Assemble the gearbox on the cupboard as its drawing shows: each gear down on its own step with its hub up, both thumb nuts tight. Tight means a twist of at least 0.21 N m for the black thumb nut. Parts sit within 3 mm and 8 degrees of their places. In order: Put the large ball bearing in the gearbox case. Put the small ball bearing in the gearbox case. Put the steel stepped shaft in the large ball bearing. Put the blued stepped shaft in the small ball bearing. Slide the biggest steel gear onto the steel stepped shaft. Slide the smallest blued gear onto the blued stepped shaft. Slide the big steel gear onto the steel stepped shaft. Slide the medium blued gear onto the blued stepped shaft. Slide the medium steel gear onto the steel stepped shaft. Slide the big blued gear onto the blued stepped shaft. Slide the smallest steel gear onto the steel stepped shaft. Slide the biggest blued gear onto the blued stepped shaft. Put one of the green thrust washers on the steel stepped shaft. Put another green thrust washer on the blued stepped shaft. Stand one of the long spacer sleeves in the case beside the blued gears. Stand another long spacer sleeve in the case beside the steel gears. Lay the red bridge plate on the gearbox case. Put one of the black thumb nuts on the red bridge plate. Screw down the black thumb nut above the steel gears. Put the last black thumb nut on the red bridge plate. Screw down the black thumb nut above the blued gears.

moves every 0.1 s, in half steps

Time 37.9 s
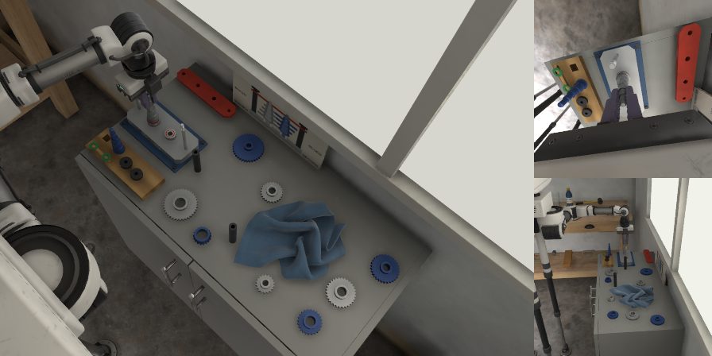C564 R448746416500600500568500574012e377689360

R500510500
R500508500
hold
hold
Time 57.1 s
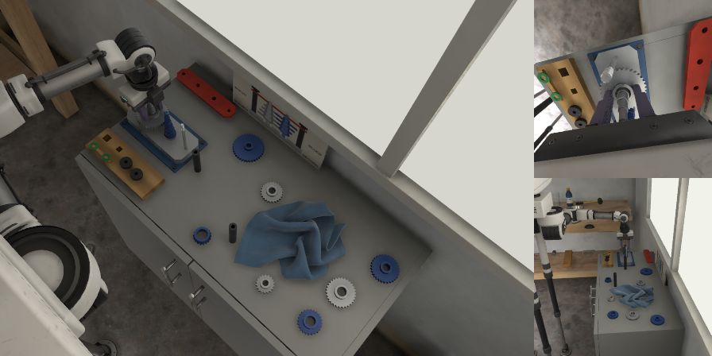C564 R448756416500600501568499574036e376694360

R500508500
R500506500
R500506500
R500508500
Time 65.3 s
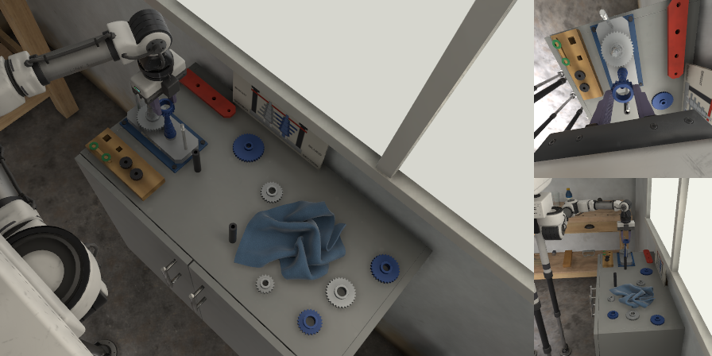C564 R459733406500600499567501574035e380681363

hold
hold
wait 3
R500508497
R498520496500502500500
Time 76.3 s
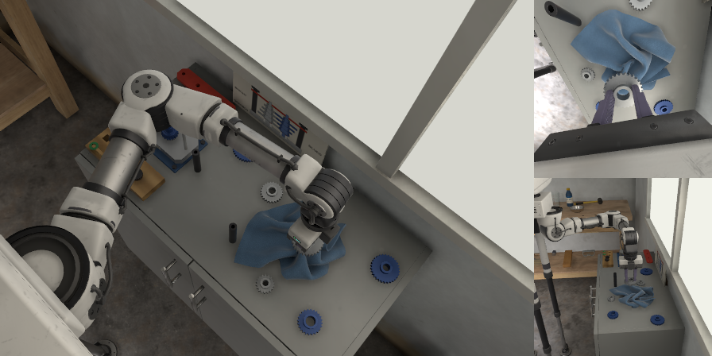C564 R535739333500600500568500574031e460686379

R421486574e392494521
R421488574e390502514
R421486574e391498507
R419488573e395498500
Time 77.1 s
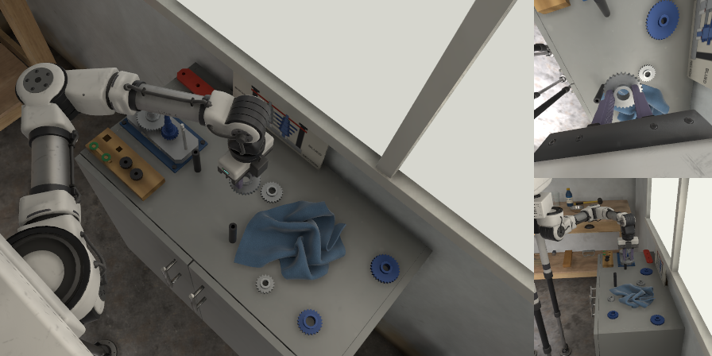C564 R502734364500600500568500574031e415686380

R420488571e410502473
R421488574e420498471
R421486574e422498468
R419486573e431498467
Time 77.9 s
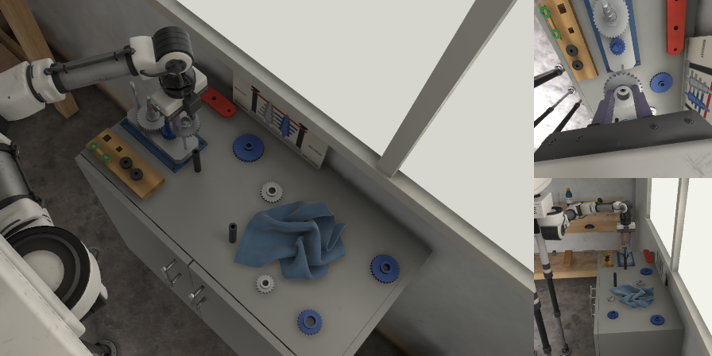C564 R469729396500600500568500574031e385685367

R422490573e466496476
R420492571e471498478
R423496568e476498482
R431502562e483500486
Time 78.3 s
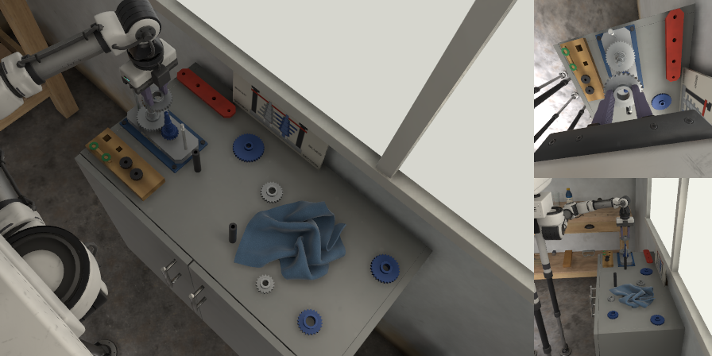C564 R453728411500600500568500574031e379685362

R450512546e489502491
R468520528
R487520512
R497516503500500500500
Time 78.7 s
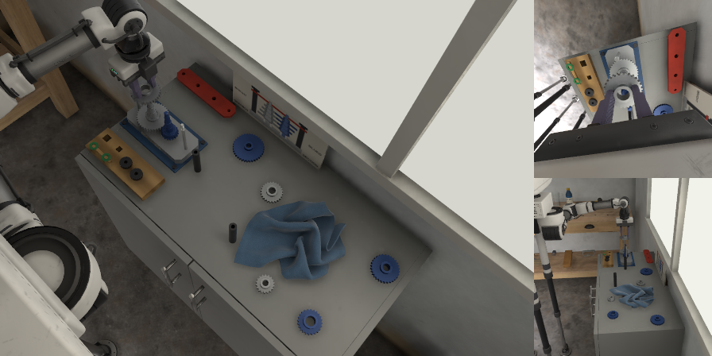C564 R447732416500600500568500574031e377687361

R503512500
R501506498
R501502498
hold
hold
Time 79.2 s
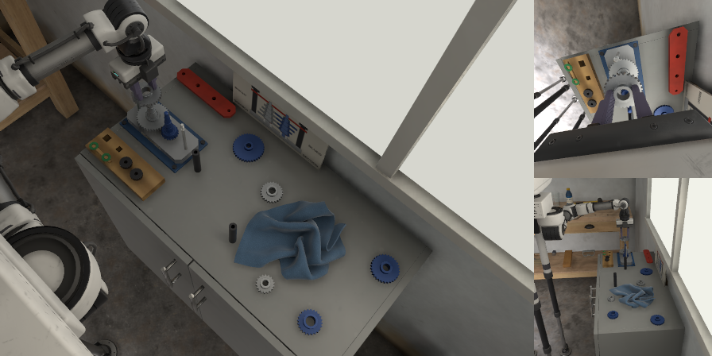C564 R448734416500600500568500574031e377688361

R500498500
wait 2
R500510500
R502526501
R502550501
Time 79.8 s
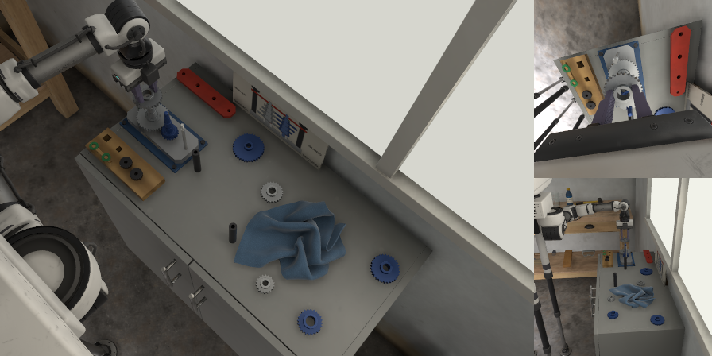C564 R448738416500600500568500574031e377689361

R500564503
R500558500e497524495
R500538500
R500516500
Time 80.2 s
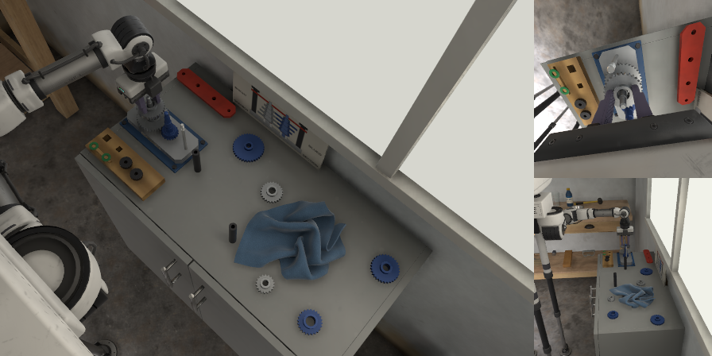C564 R448748416500600500568500574031e377695360

hold
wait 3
R500500500
R500502500
R500504500
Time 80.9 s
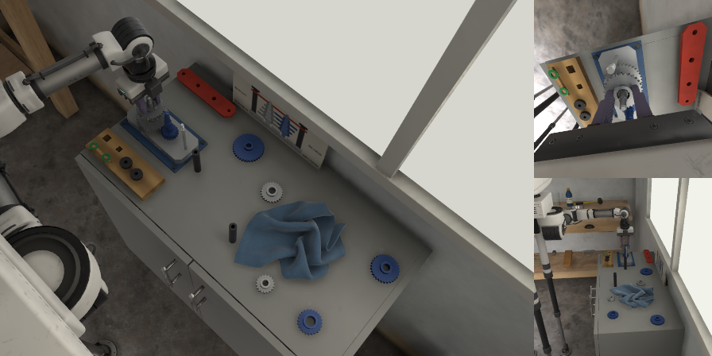C564 R448749417500600500568500574031e377695360

R500506500
R500508500
R500510500
R500510500
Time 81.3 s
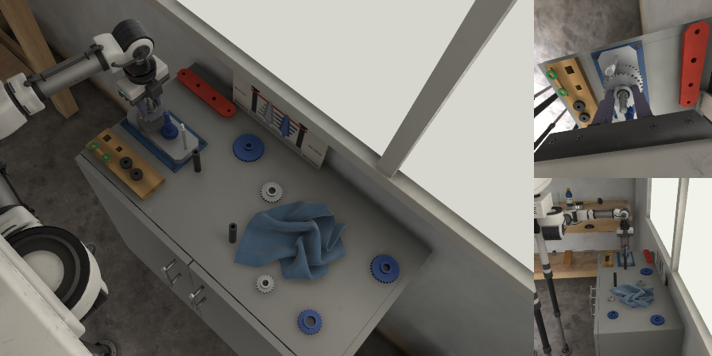C564 R448751416500600500568500574031e377696360

R500508500
R500508500
R500510500
R500508500
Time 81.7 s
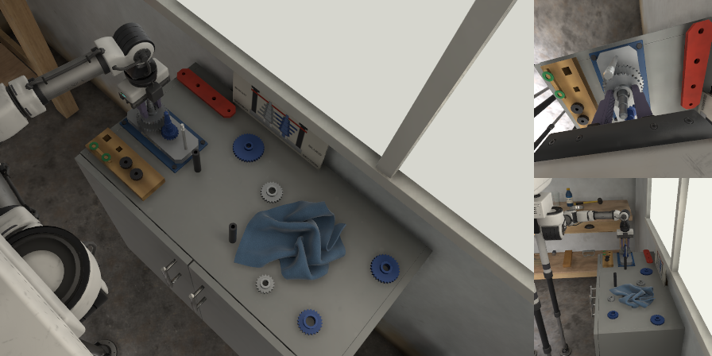C564 R448753416500600500568500574031e377698360

R500508500
R500506500
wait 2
R500502500500500500511
hold
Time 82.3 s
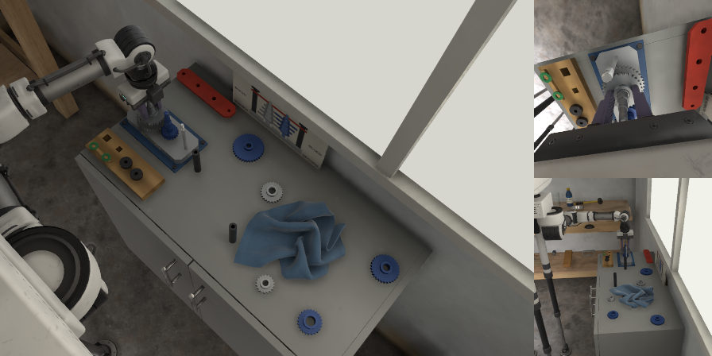C564 R448754416500600500568500574031e377698360

hold
hold
hold
hold
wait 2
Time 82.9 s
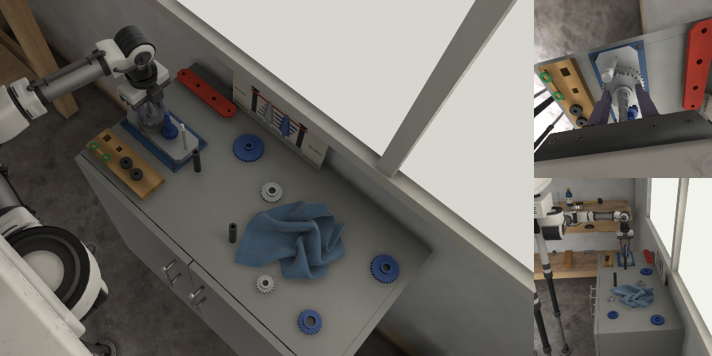C564 R448754416500600500568500574042e377698360

R500490500
R500476500
R503458497
R508444491
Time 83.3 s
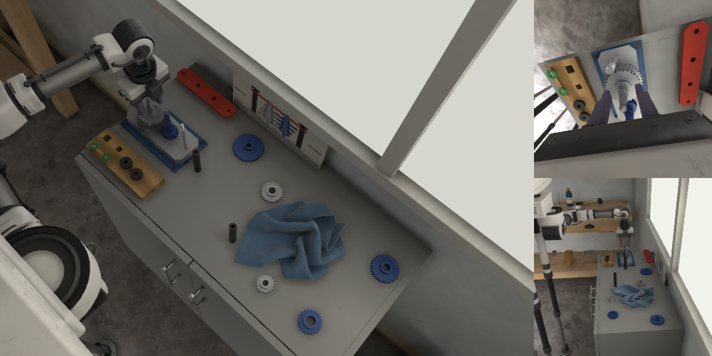C564 R448748416500600500568500574042e377696360

R521432473e496462502
R535426453
R552438434500500500500
R561460423
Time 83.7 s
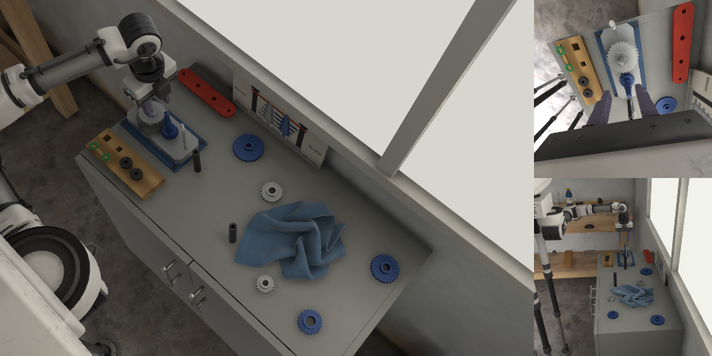C564 R456735405500600500568499574042e377689361

R566480417e517492514
R569492414e526492519
R570500412e530500523
R570506412e538500527
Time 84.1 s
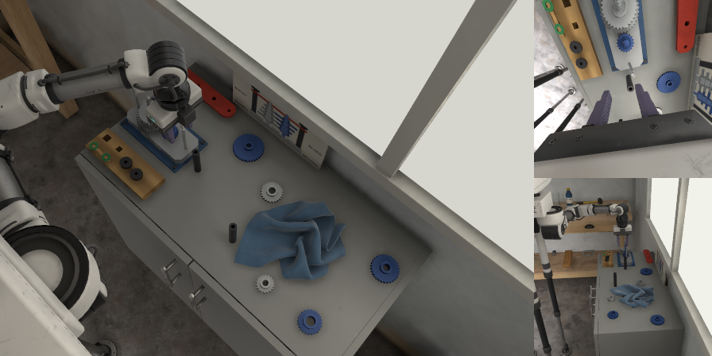C564 R470733387500600500568500574042e382688365

R569508414
R570506415
R569510414
R569510414500500500503e567498536
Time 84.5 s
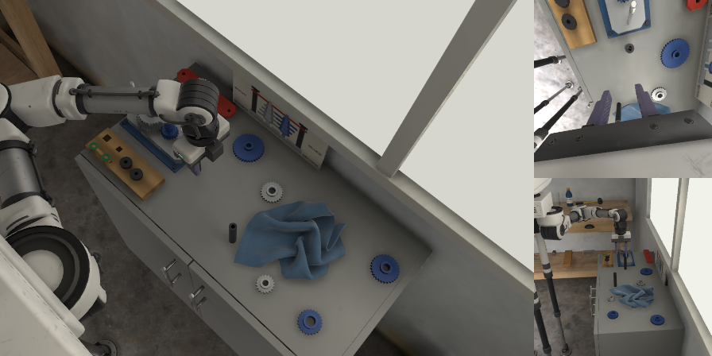C564 R483735371500600500568500574042e393689371

R569508414e577496537
R570508412e585494536
R570508412498500499500e590498533
R569506414e600498528
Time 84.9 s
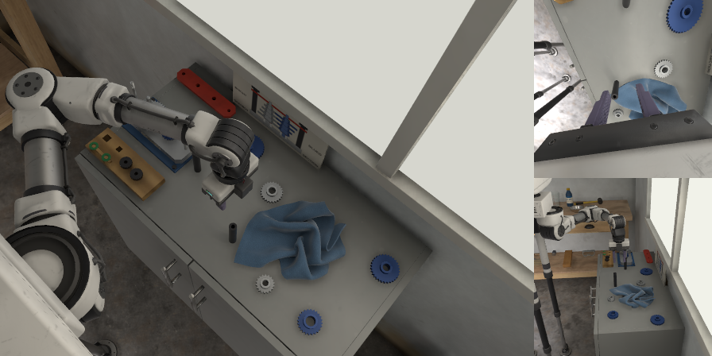C564 R498737350500600501567500574045e410688379

R569508414e610500523
R569508414e612498517
R570508412e618500509
R570508412e619500502
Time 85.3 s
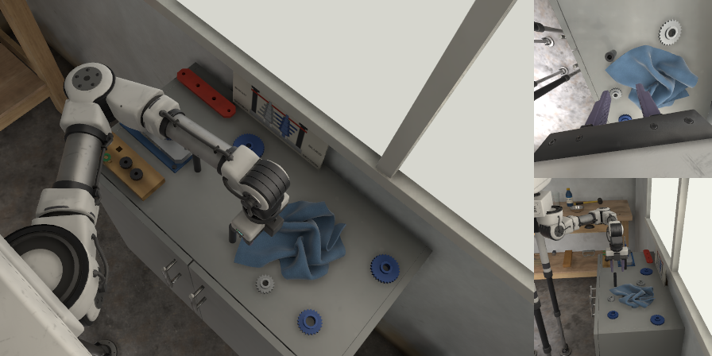C564 R511738334500600501567500574045e434687382

R568510411e621500494
R569508414e618502485
R569512414498500499500e615504477
R566518414e614508466
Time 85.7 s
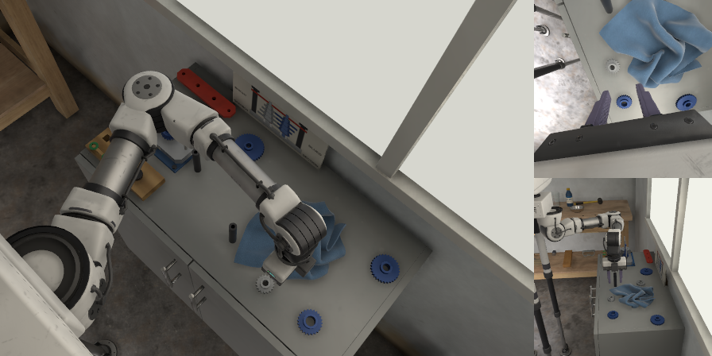C564 R526741313500600500567500574045e460687379

R564530416e608512461
R563540420
R554558431
R544570446
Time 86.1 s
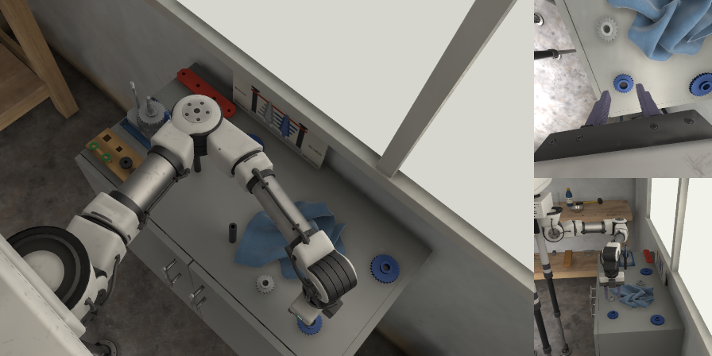C564 R538750297499600501567500574045e481691370

R529570467
R513558485
R504544495e500518497
R500532500e498508499
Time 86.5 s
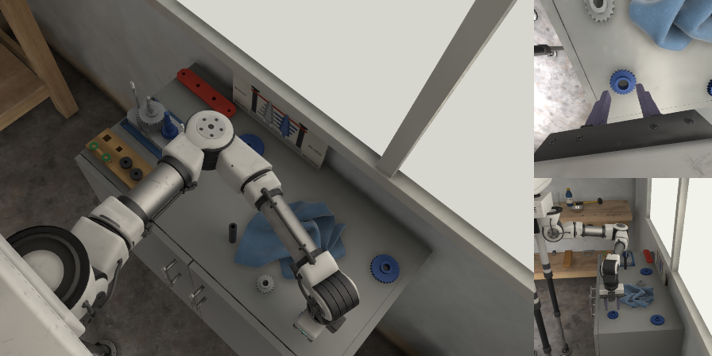C564 R541762294500600500568500574045e486698366

hold
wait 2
R500500500
hold
hold
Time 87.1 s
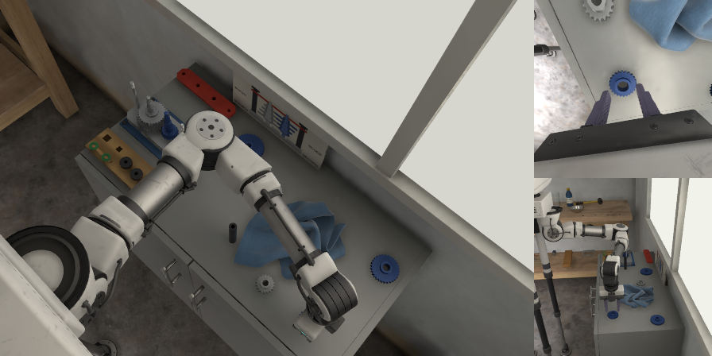C564 R541763294500600500568500574045e485698366

R499512502
R499524502
R497530503
R499528502
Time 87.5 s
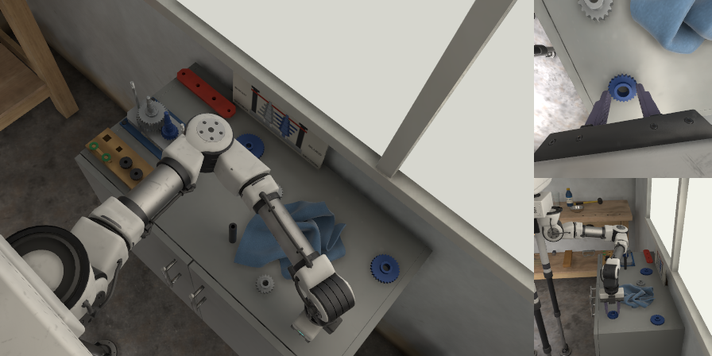C564 R540768294500600500568500574045e485700366

R499518502
hold
R500500500
R500500500500500500460
R500500500500500500460
R500500500500500500460
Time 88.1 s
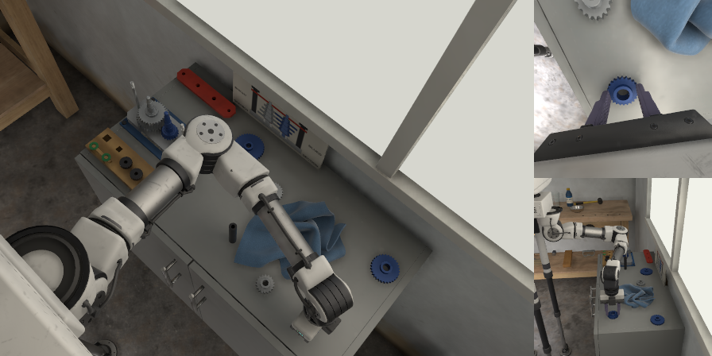C564 R540769294500600500568500574045e484702366

hold
hold
R500500500500500500469
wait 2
R500490500
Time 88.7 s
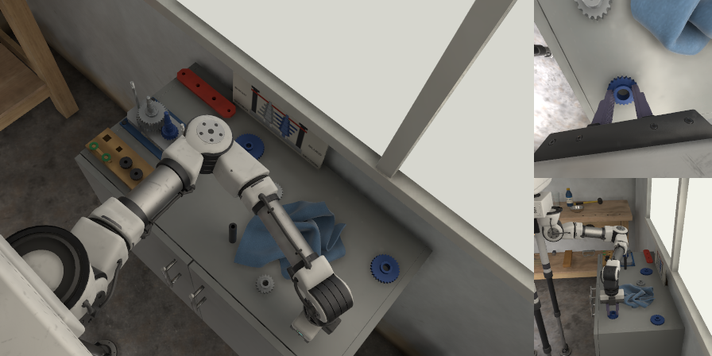C564 R540769294500600500568500574031e484702366

R497478503
R491460513
R479446527
R463442550e449462535
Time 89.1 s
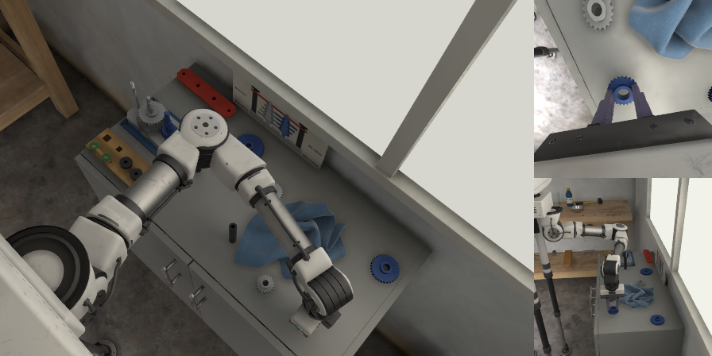C564 R538762297500600500568500574031e482698368

R450446568
R441454578
R438460581
R437468583e392476534
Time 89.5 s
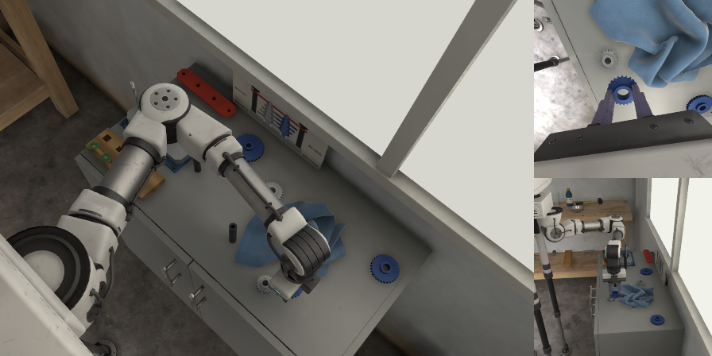C564 R529753310501600500568500574031e463693377

R436472584e388476526
R436474584e388480517
R436474584e386480510
R436472584
